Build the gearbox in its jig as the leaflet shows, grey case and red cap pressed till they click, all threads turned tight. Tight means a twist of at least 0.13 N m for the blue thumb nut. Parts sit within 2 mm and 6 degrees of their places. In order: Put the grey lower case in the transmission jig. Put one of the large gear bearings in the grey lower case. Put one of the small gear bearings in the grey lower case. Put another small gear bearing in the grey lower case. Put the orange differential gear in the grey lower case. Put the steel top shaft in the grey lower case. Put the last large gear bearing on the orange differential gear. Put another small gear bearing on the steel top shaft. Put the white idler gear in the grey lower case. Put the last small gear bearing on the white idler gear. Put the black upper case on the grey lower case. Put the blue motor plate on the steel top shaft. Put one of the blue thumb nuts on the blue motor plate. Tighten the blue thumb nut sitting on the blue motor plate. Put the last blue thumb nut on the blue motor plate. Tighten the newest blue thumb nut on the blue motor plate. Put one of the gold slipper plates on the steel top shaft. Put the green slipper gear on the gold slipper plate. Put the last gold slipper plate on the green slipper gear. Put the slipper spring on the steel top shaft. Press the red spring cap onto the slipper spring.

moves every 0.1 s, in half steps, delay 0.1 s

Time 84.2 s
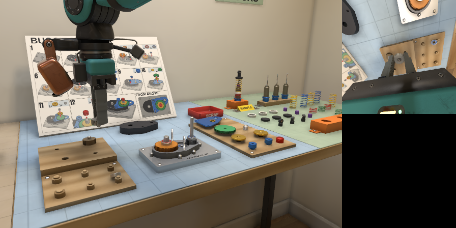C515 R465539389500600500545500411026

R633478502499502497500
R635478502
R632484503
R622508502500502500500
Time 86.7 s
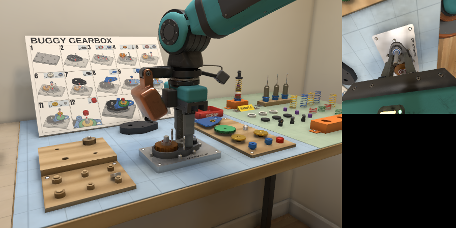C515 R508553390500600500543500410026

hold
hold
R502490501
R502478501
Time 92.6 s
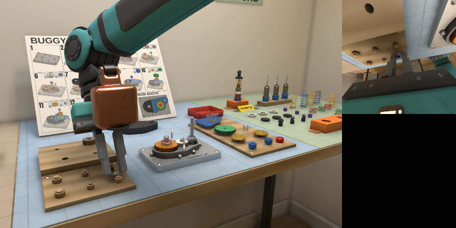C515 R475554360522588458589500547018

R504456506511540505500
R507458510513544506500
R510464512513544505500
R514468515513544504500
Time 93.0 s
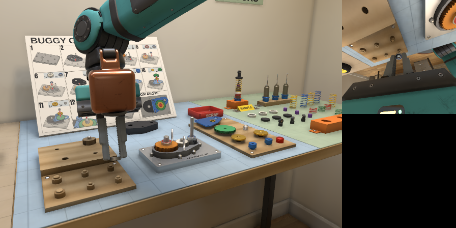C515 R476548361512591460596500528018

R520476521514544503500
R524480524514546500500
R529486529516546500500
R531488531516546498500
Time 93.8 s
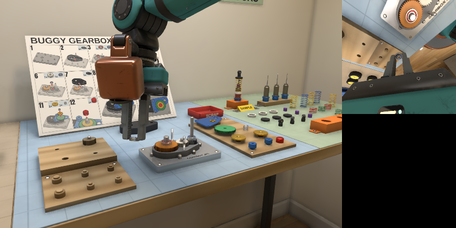C515 R484542369494596474597500476018

R544500539515546493500
R545500538514546492500
R544500537514544491500
R545502539512542493500
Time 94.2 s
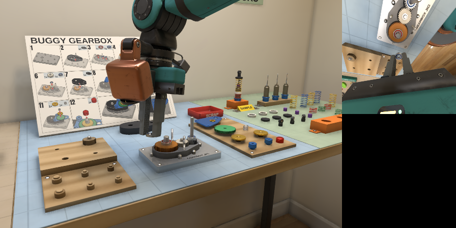C515 R491543376491598484587500452018

R550502541512542492500
R555502544511542492500
R553504542509544490500
R546506537509544489500
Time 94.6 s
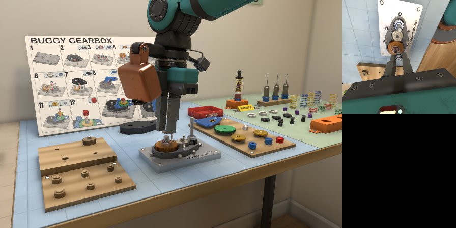C515 R499543383492599492573500431018

R533508526509546487500
R525510517509542489500
R513514509506530492500
R507518504503516495500
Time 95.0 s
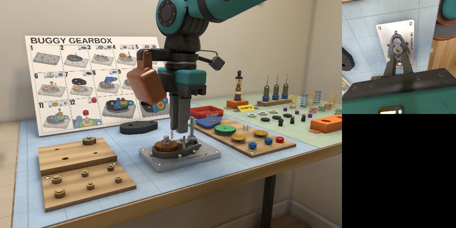C515 R505545388498600498553500415018

hold
hold
hold
R501500498
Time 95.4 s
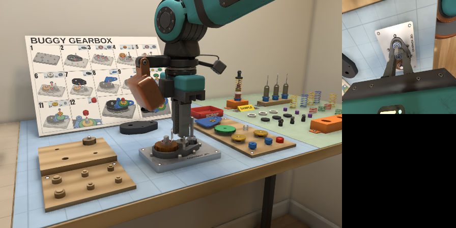C515 R506547389500600500546500411018

hold
hold
R501504498
R501508498
R500514500
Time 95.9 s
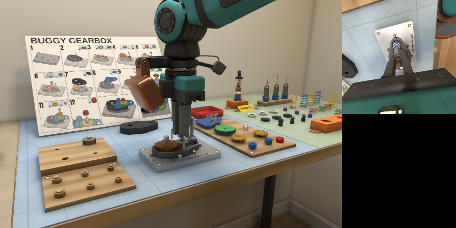C515 R506548389500600500546500411018

R500514500
hold
hold
hold
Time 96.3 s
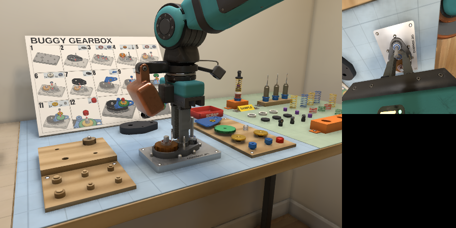C515 R506550389500600500546500411018

hold
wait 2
R501498498500502500510
R501498498500502500505
R501496498
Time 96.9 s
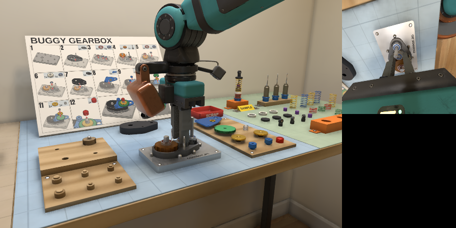C515 R506550389500600500546500411028

R503486499
R503472499
R502446501
R497424505502502501508
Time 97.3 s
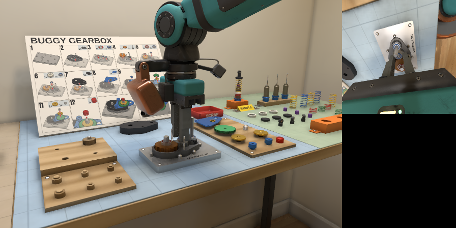C515 R506549389500600500546500411023

R485416524
R471424548500504500518
R455458576500504500500
R445492596500506500511
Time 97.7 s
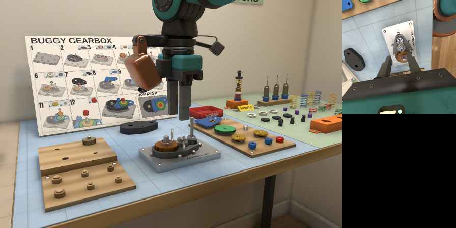C515 R504536392500600500545500411042

R439516606
R439524608500504500512
R438528608500504500500
R439530608500504500510
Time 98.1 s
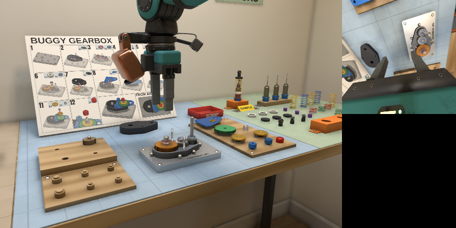C515 R494536409500600500542500409065

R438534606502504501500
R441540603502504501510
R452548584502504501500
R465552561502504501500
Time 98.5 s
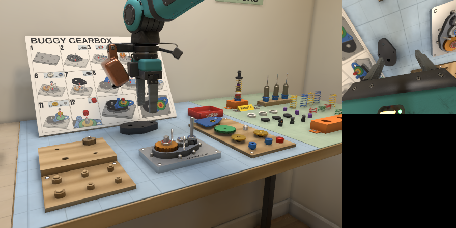C515 R483542427500600500540500408085

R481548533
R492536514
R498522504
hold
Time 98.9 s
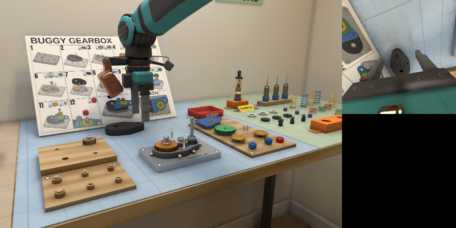C515 R479551435500600500538500408085

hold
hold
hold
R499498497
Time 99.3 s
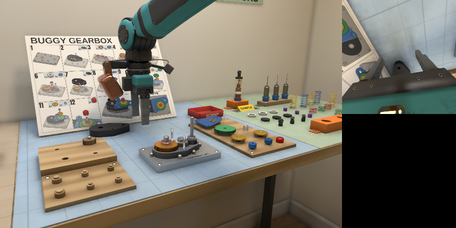C515 R479552436500600500538500408085

R490498494
R478498491500500500497
R454498485
R435498479500500500497
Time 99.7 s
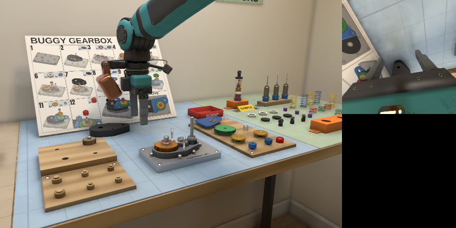C515 R477552435500600500538500408082

R421498476
R417498474
R433498479
R452496484
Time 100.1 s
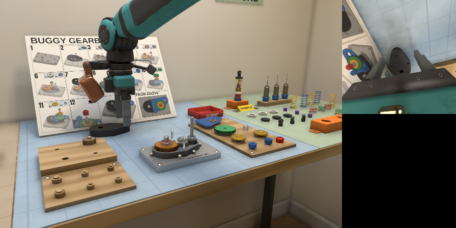C515 R465552432500600500538500408079

R473498491
hold
hold
hold
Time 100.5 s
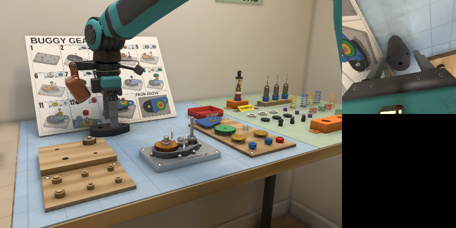C515 R459552430500600500538500408079

hold
R503506499
R503512499
R501518498
R502518496
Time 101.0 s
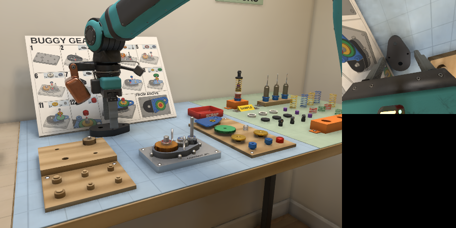C515 R459553430500600500538500408079

R502516494
R505516493
hold
hold
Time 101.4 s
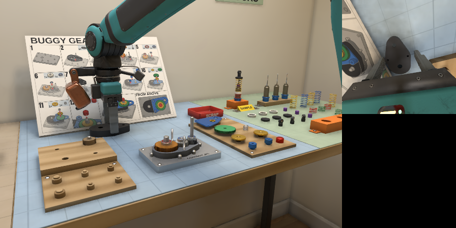C515 R459557429500600500538500408079

hold
R501498498500500500476
hold
hold
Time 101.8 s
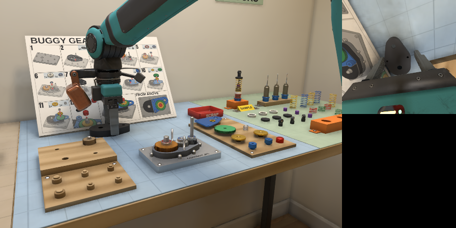C515 R459557429500600500538500408073

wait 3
R501486498
R501472498
R504444495500498500500
R513422490
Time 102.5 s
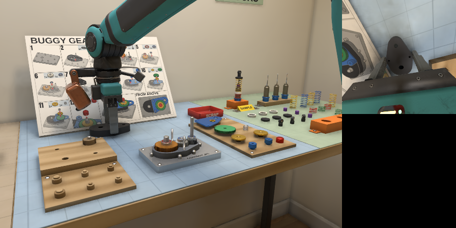C515 R459556429500600500538500408069

R534410471500496500500
R555412452500496500500
R575430432500494500500
R587450420
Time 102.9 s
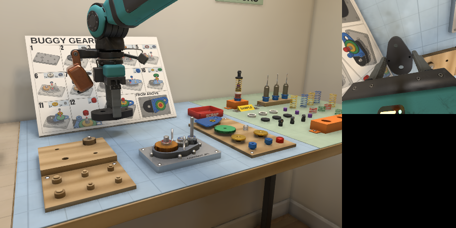C515 R463543425500600500540500408069

R596468414500496500500
R597474413498496499500
R598474411498496499500
R599474412498496499500
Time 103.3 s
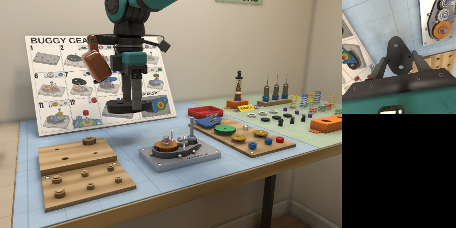C515 R478536412500600501543501410069

R598476412500496500500
R596478413500496500500
R588484421500496500500
R573492434500496500500
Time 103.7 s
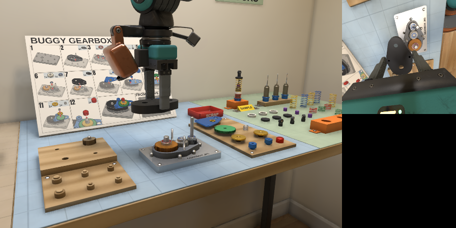C515 R494533397500600500545500411069

R549506457
R525516477
R509514491
hold
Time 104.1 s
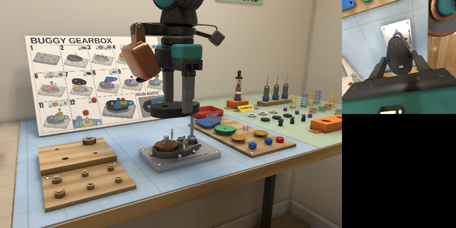C515 R504533388500600500546500411069

hold
hold
hold
R503508499
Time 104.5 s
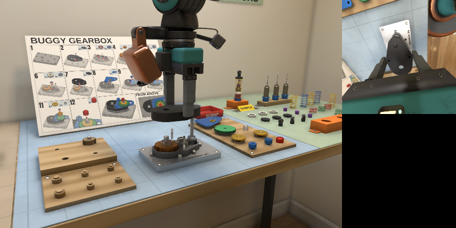C515 R504534388500600500546500411069

R503520499
R501532498
R501538498
R501540498
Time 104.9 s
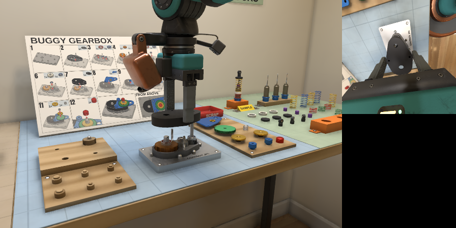C515 R504538388500600500546500411069

R500542500
R501542498
R501542498
R501538498
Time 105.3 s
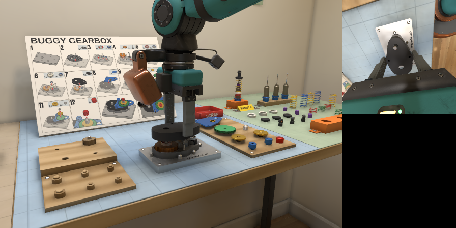C515 R504545388500600500546500411069

R501532498
R501522498
hold
hold
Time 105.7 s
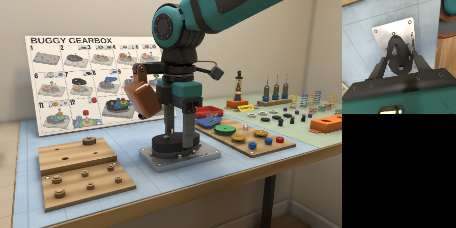C515 R504551388500600500546500411069

hold
R501500498500500500510
R501496498500500500507
R501486498
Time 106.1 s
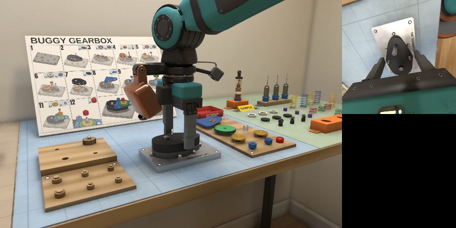C515 R504551388500600500547500411079

R503472499
R503446499
R503424504
R509410518
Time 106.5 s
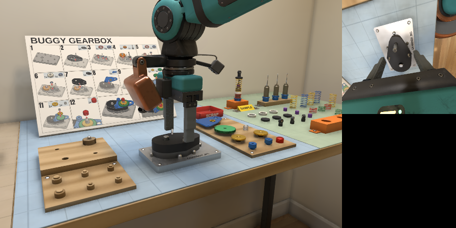C515 R504545388500600500547500411076

R516412538
R526444566
R536484591
R542518605
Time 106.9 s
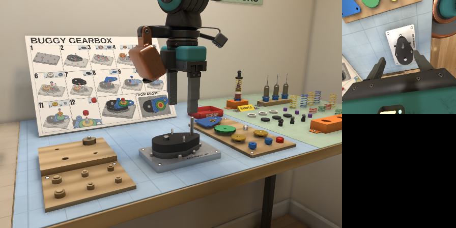C515 R507533395500600500547500411076

R545534612
R545540612
R547542613
R544544614
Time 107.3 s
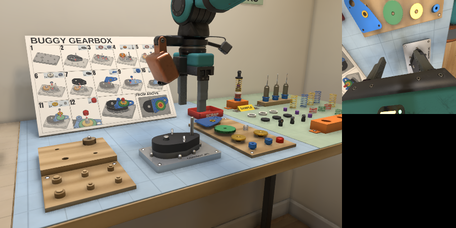C515 R514538414500600500546500411076

R544544609
R539544597
R532542578501502498500
R520538549
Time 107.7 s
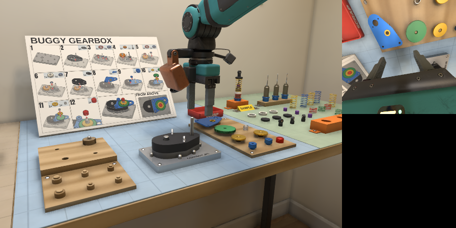C515 R521546432500600500546500411076

R510532523
R504520506
hold
hold
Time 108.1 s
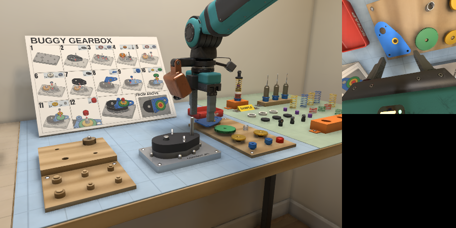C515 R523551437500600500546500411076

hold
R504506500
R508514502
R509520505
R505520503
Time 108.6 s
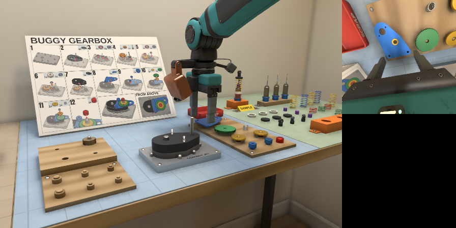C515 R523552437500600500546500411076

R504514502
hold
hold
R502498496500498500479
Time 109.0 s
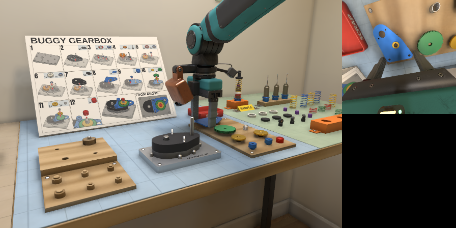C515 R524555437500600500546500411076

hold
R499498497
hold
hold
R501498498
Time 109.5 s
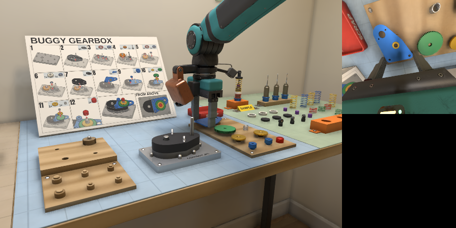C515 R524555437500600500546500411071

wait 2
R501488498
R498476495
R493456478502502501500
R484442458
R473438430
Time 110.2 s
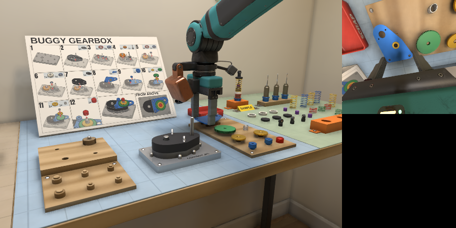C515 R524553437500600500546500411071

R464444407
R458454393
R457458386
R455460385
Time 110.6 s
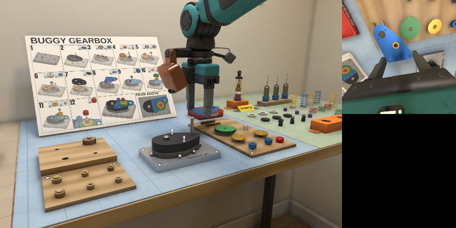C515 R518543423500600501546501411071

R456460383497502501500
R455462385
R456464388
R461472400
